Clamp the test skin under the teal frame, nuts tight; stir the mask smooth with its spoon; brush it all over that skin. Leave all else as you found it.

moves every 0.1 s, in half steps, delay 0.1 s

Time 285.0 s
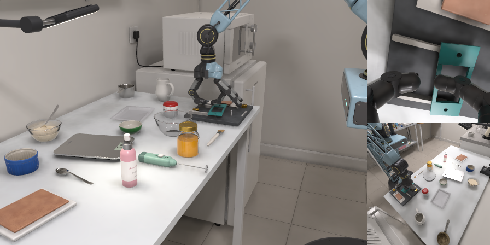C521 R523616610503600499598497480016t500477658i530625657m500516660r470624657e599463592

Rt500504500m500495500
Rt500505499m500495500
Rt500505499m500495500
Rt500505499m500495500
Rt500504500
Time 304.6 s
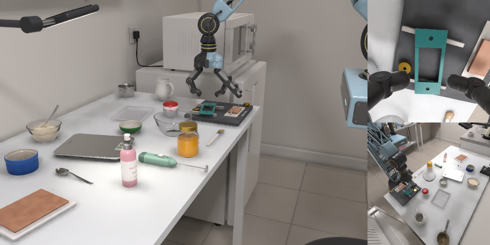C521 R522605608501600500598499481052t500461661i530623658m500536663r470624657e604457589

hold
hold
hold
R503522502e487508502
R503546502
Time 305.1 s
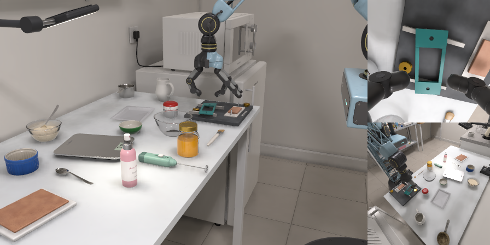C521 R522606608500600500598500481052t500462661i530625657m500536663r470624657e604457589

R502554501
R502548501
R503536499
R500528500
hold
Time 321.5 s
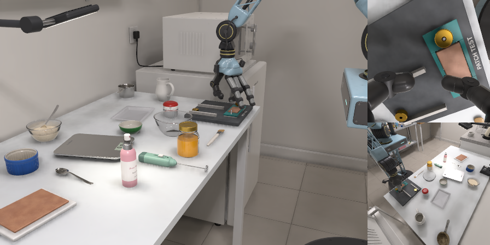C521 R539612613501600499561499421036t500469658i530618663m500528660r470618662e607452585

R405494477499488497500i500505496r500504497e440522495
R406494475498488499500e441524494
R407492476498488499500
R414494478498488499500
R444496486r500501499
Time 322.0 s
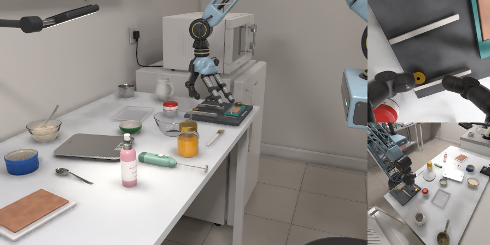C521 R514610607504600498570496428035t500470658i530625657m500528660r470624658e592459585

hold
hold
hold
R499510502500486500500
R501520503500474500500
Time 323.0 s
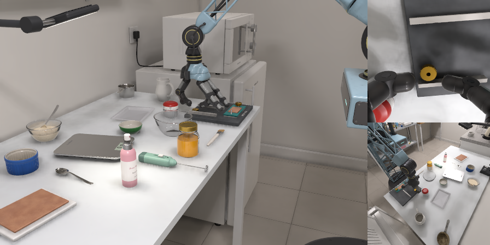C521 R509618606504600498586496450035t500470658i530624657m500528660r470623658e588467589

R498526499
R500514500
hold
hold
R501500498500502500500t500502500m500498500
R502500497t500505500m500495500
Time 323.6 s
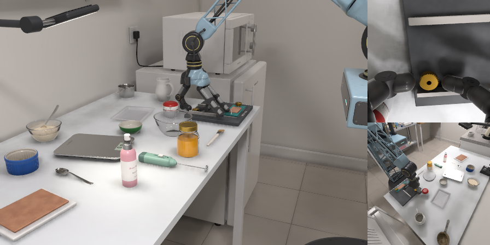C521 R509622606504600498587496451035t500470658i530624657m500528660r470623658e587470591

hold
Rt500504500m500495500
Rt500503500m500495500
Rt500503500m500495500
Rt500503500m500495500
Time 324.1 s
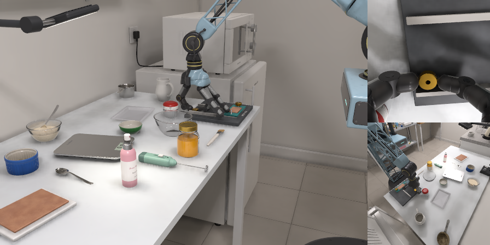C521 R510622606504600498587496451024t500474658i530624657m500522660r470623658e587470591

R500498500500498500500t500499499m500498499r500501499
R501486498t500501498i500497502m500496497r500499501
R504472498500498500500t500502498i500493506m500494496r500494505
R518462492500490500500t500503498i500492506m500495497r500491508
R535460488499480502500t500505498i500492506m500494498r500491507
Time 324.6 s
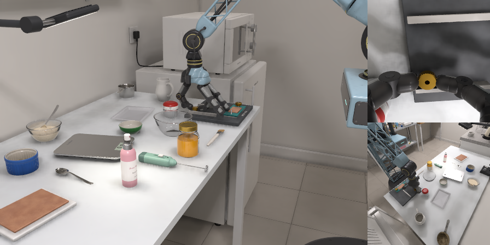C521 R510620605504600498587496452022t500475657i530621660m500519659r470622660e588468590

R555464481499470502500i500492506r500492506
R568468475501462503500t500504499i500492505r500494504
R583480469501454503500i500492505r500497502
R591490467501448503500i500492505
R591500467499450502500i500492505e561468494
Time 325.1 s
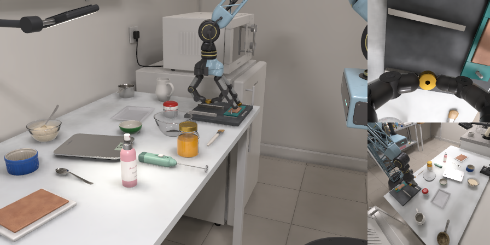C521 R525611600502600500598498479021t500475657i530609669m500519659r470606671e602457588

R580506470499456502500i500492505e551476495
R560516477499466502500i500493504e534490501
R541520485500478500500
R521514491498488499500
hold
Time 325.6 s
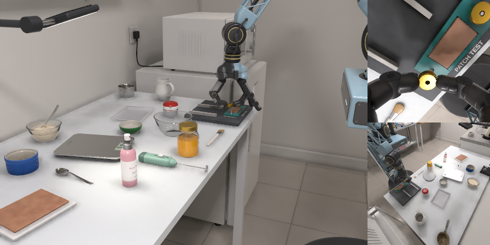C521 R543614594500600501599500515021t500475657i530598675m500519660r470605672e613452587

hold
hold
R500502500
R500506500
R499508502
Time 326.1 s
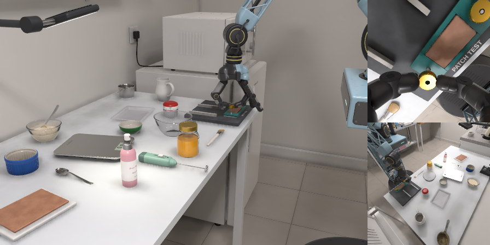C521 R544614593500600500598500517021t500475657i530598675m500519660r470605672e614452588

R500506500
R500506500
R500508500
R500510500
R500510500
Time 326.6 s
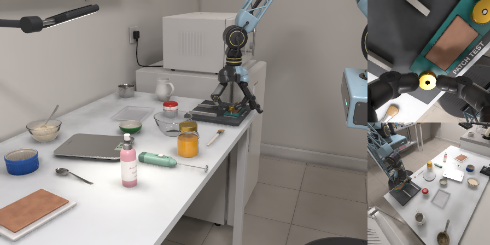C521 R544616593500600500599500517021t500475657i530598675m500519659r470605672e613454588

R500510500
R500510500
R500508500
R500506500502506501500
R500504500502532501500
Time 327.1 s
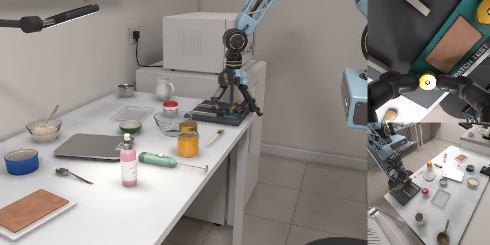C521 R544619593500600500599500517021t500475657i530598675m500519660r470605672e611455589

R500500500500560500500
R501500498500574500500
R501500498500576500500
R501500498500576500500
R500502500500576500500
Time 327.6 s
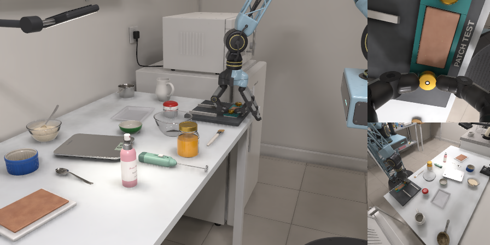C521 R544619593499600500597501474021t500475657i530598675m500519659r470605672e605452584

R501500498500576500500
R499500497500574500500
R501500498500574500500
R500500500498576499500
R499500497500576500500e487498490
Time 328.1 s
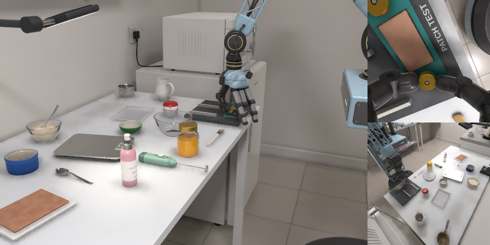C521 R544620593499600500552501414021t500475658i530598675m500519659r470605672e598448577

R499500497501574498500e495500497
R501500498500574500500e498500499
R499500497500576500500e498500499
R499500497500576500500e502502504
R499500497500570500500
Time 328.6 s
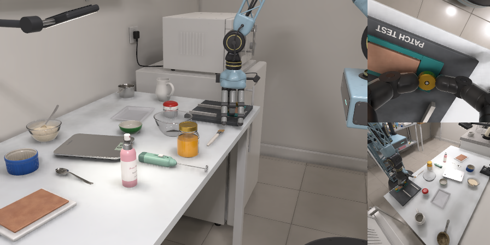C521 R544620593500600500484500401021t500475658i530598675m500519659r470605672e596448575

R499500497500544500500e497500498
hold
hold
hold
R501500498500500500500i500499500m500497499r500502499
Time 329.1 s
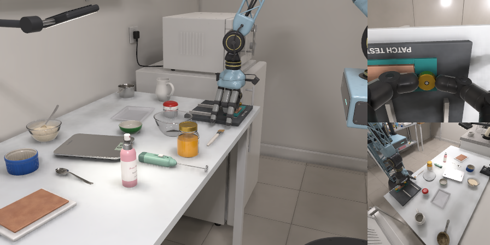C521 R544620593500600500452500412021t500474658i530598675m500518659r470605672e596448575

Rt500501500m500499500r500501500e506502506
Rt500499500i500501500m500501500
R501498498i500501500e513502510
R499486497t500499500
R501470498500498500500t500499500m500501500
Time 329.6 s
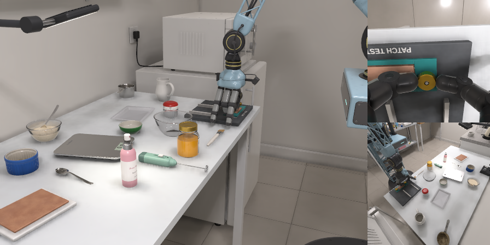C521 R544619592500600500452500412023t500473658i530598675m500519660r470605672e597448576

R499450497t500497500m500503500
R498442499t500495500i500512493m500508500r500509494
R502462501t500497500i500515491r500511492
R500486500i500516490r500515488
Ri500513490r500511491
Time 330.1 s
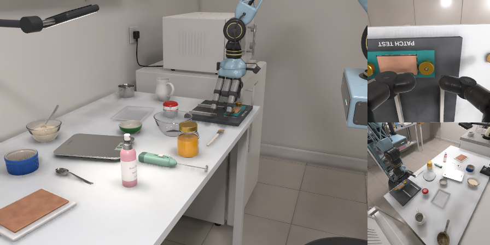C521 R544609592500600501453501412033t500470658i530607671m500525660r470610669e604442573

R499500502i500511491r500510492
Ri500509492r500506495
Ri500506495m500501500r500505496
Rt500498503i500502499m500503503r500501499
Rt500489511i500492506m500516513r500493505
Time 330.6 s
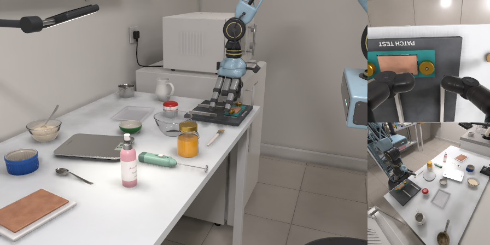C521 R544609592500600500453500412035t500469658i530623658m500527660r470620661e604442573

Rt500463521i500479515m500538520r500481513
Rt500451517i500472518m500548516r500475515
Rt500451507i500475514m500541506r500478512
Rr500485507
Rt500484497m500512498r500493503
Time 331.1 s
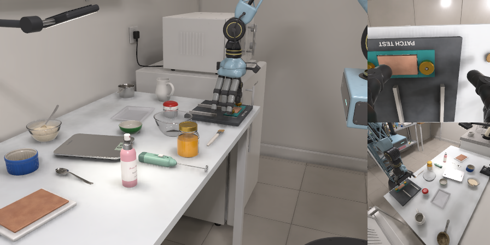C521 R544609592500600500453500412130t500423679i530598675m500577680r470597675e604442573

Rt500494498m500508498
hold
R500500500500482500500t500503499i500496500m500497499r500496500
R500500500500450500500t500506500i500493500m500492500r500493500
R500502500500426500500t500509500i500491500m500489500r500490500
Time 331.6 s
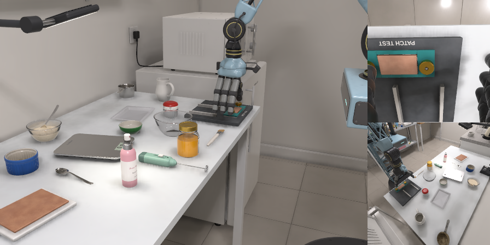C521 R544609592500600500454500411152t500408676i530590678m500590678r470591678e605443573

R501502498500418500500t500510500i500490500m500489500r500490500
R501502498498418499500t500509500i500490500m500489500r500490500
R502500501500420500500t500508499i500489499m500489499r500490499
R502500501499420502500t500507499i500490499m500489499r500490499
R500500500499418502500t500506499i500490499m500489500r500490499
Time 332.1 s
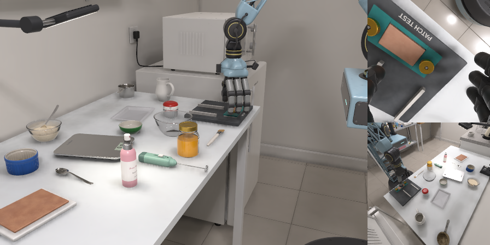C521 R544609592500600500527500404126t500422677i530573679m500571678r470573678e612447581

R502500501500418500500t500507499i500490500m500490500r500489500
R500500500500418500500t500508500i500489501m500489501r500489501
R500500500500420500500t500509500i500489500m500489500r500488500
R502502501500420500500t500510500i500488500m500488500r500488500
R502502501500418500500t500510500i500488500m500488500r500488500
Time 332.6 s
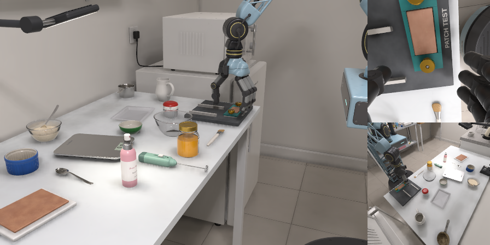C521 R544609592500600500582500443102t500431676i530559678m500556678r470559678e621452590

R500500500500418500500t500510500i500488500m500488500r500489500
R499500502500420500500t500510500i500489500m500488500r500489500
R499500502500420500500t500510500i500489500m500488500r500488500
R500500500498418499500t500510500i500488500m500488500r500488500
R500500500498418499500t500511500i500488500m500495500r500488500
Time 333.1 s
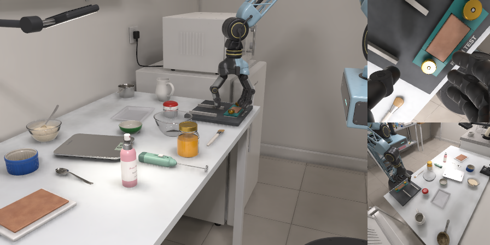C521 R544609593500600500598500521068t500446676i530540678m500537678r470540678e628460597

R500502500500418500500t500512500i500495500m500495500r500495500
R500500500499418502500t500512500i500495500r500496500
R500500500499418502500t500512500
R499500502500418500500t500504500i500499500m500499500r500499500
R500500500500418500500t500503500i500497500m500498500r500497500
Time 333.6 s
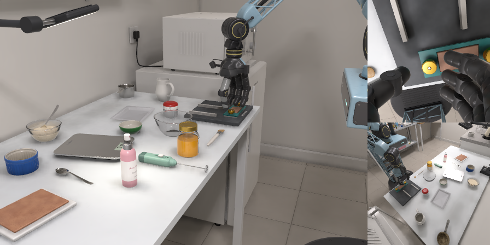C521 R544609593500600500563500578046t500460676i530530678m500529678r470530678e635468604

R498500499500420500500t500502500i500499500m500499500r500499500
R502502501500420500500t500505500m500500501
R500504500500418500500t500502500i500501500m500501500
R500506500500418500500t500503499i500499500m500499500r500499500
R498508499498418499500t500503500i500501500m500500499r500501500
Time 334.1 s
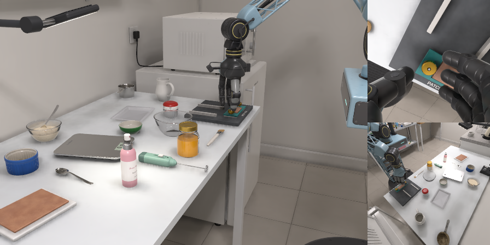C521 R544609594500600500485500599039t500466676i530528678m500528678r470528678e639476609

R498512499500418500500e513542521
R500512500499418502500m500501500r500501500
R500512500500418500500
R500512500500418500500
R498512499500418500500
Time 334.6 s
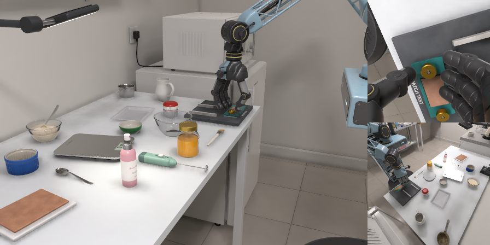C521 R544612594500600500421500562036t500469676i530529678m500529678r470529678e643486614

R500512500500418500500
R498508499500436500500
R498504499500468500500
hold
hold
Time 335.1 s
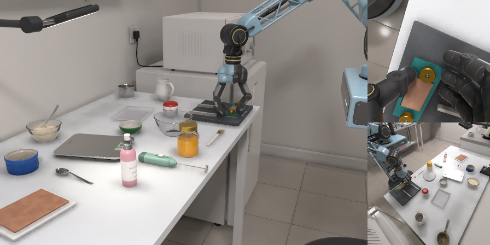C521 R543614593500600500400500507036t500469676i530529678m500529678r470529678e644491616

R502500501500502500500t500502500i500498500m500498500r500498500
R505500503t500506500i500495500m500495500r500495500
R503498502500502500500t500509500i500491500m500492500r500492500
Rt500505500i500495500m500495500r500495500
R500500500t500505500i500495500m500495500r500495500
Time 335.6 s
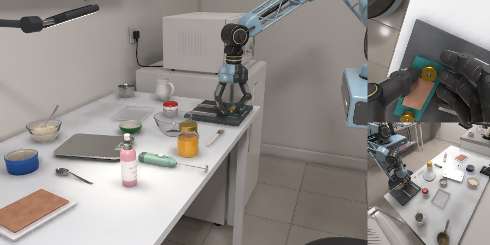C521 R544614594500600500400500507028t500474676i530524678m500525678r470525678e644491616

Rt500501500i500496500m500495500r500495500
Rt500505498i500498499m500498499r500498499
Rt500509497i500497499m500496498r500497499
R500500500500498500500t500513495i500496498m500494497r500497498
R500500500500504500500t500511496m500493498
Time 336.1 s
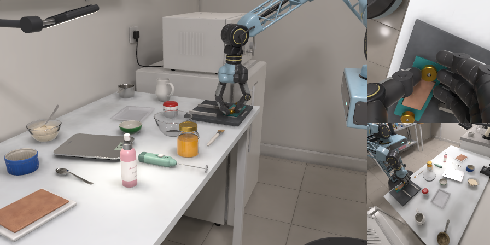C521 R544614594500600500400500508021t500478675i530518677m500522678r470518677e644491616

R498500499500532500500t500511496i500496499m500491498r500497499e498498499
R497500501500564500500
R497500501500580500500
R497498501500582500500r500499500
R499500502500582500500e489480491
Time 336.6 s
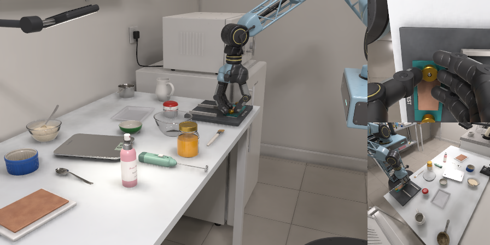C521 R544614594500600500413500550020t500479675i530514676m500522678r470515676e643489615

R499500502500582500500m500491497
R498500503500582500500
R498500503503582499500t500510497e487478490
R500500504503584499500
R500500504500584500500
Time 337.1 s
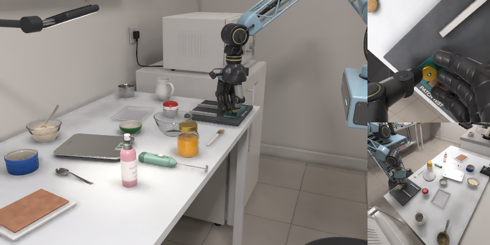C521 R544614594500600500470500595020t500479675i530514676m500522678r470515676e640483613

R500500504500582500500
R500502504502582501500
R500500504502584501500
R502500504501584498500
R502502504501582498500e483476485
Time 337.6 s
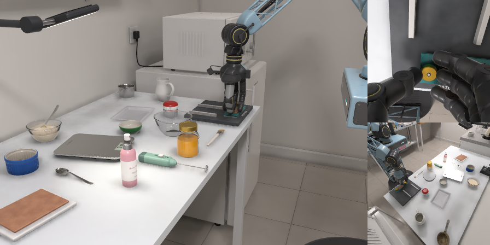C521 R544614593500600500543500590020t500478676i530514676m500521678r470515676e636475609

R501502505503582499500
R504500505502582501500t500510497m500493498
R502500504500582500500
R502502504501584498500
R504502505501584498500
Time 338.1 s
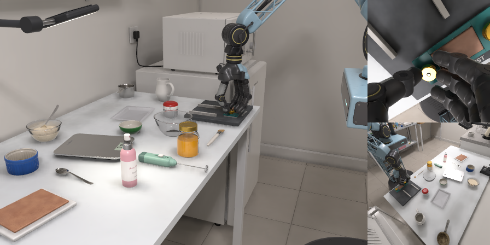C521 R544614594499600500593501538019t500478676i530514676m500521678r470515676e631468604

R503500502501582498500i500501500
R505500503500582500500t500509497r500501501
R503502502501582498500t500508497m500494498e477476480
R503502502501584498500t500507498i500501501m500495499r500502501
R503502502500584500500t500505498i500502501m500496499
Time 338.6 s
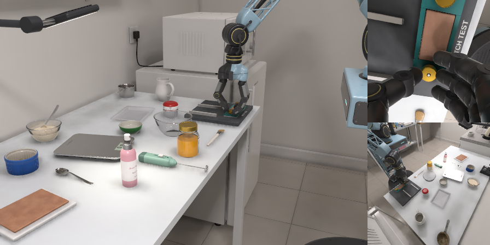C521 R544614594500600500594500465019t500479676i530515676m500521678r470516677e625461598

R504502500500582500500t500504499i500503501r500502500
R504502500501582498500
R502502501499582497500
R500502500500582500500
R502500501500582500500
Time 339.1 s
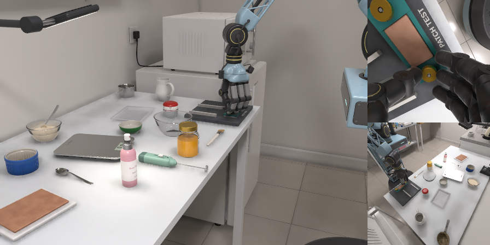C521 R544614594500600500545500411020t500479676i530517677m500521678r470518677e617454591

R500500500500582500500
R500502500500582500500
R500502500500582500500i500499500m500494498
R498500499500582500500
R499500502500580500500
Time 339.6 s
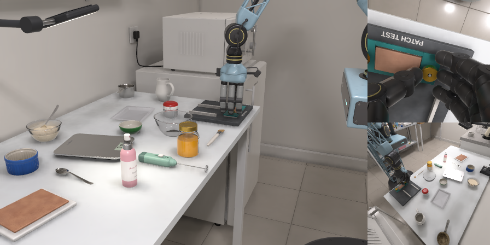C521 R544614594500600500471500404020t500479676i530517677m500522678r470518677e609449583

R499500502500580500500
R499500502500580500500
R497500501500582500500t500504499i500499500m500493498r500499500
R499500502500582500500
R498500503500580500500t500503499
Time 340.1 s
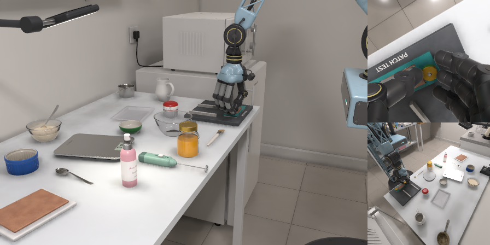C521 R544614593500600500414500450019t500479676i530516677m500522678r470517677e601445574

R498502503500580500500i500501500
R499502502500576500500
R498502499500548500500t500504499m500496499
hold
Ri500499500
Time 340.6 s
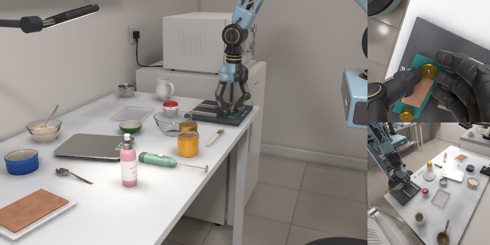C521 R544614594500600500400500506018t500479676i530517677m500520677r470517677e594443568

hold
Rt500504499m500498500
R499500497500500500500t500501500i500501500m500499500
R499498497t500499500m500501500
R498496499i500502500r500501500
R498494499500492500500t500499500i500502500m500501500r500502500
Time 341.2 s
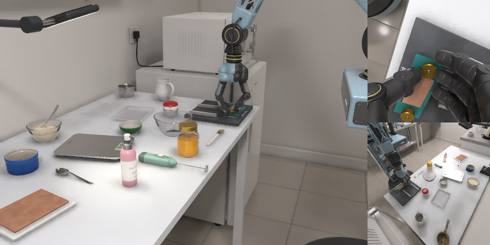C521 R544614594500600500400500507019t500478676i530517677m500520678r470517677e594443567

R500494500500464500500t500499500i500502500m500502500
R501496498500434500500t500497500i500504500m500504500r500504500
R503500499500420500500t500493500i500508501m500507500r500507501
R501500498500418500500m500505500r500507501
R500500500500418500500r500506501
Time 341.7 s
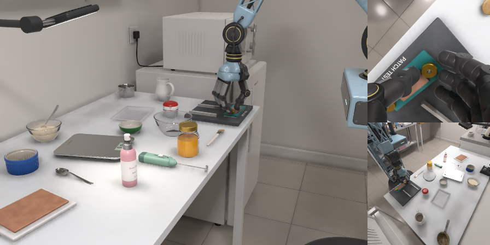C521 R544613594500600500408500460029t500474676i530523678m500526678r470522677e598443571

R500500500500418500500
R501502498498418499500
R501500498500418500500i500501500e536518537
R500500500500418500500
R500500500500418500500
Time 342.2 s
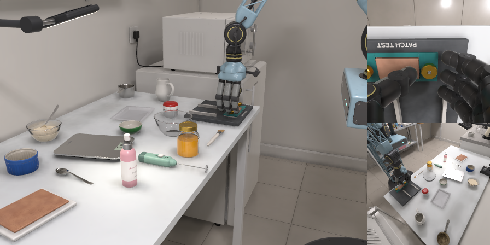C521 R544613594500600500461500408033t500471676i530526678m500527678r470527678e607447579

R501502498500418500500
R501502498500418500500
R502500501500418500500
R500500500500418500500
R500500500500420500500
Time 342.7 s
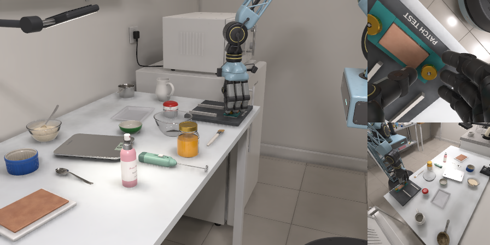C521 R544613594500600500528500404033t500471676i530527678m500527678r470527678e615452588

R501500498500420500500
R501500498499418502500
R502500501498418499500
R502502501500418500500
R498502499500418500500
